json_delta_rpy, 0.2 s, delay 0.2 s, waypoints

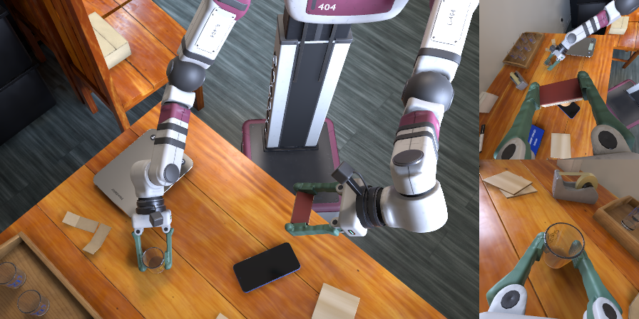R 533 -440 791, 88 4 -47, 5 -100 0, 41. L 524 -139 1087, -23 -78 -58, -96 29 0, 63. Camera 810 -270 1841, -46 3 -89, 5 100 1

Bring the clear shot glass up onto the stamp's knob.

{"right": {"position": {"x": 0.3, "y": 5.4, "z": 36.6}, "rotation": {"roll": 0.3, "pitch": -0.7, "yaw": 0.4}, "grip": 0.32}, "left": {"position": {"x": -0.2, "y": 0.1, "z": 0.4}, "grip": 0.54}}
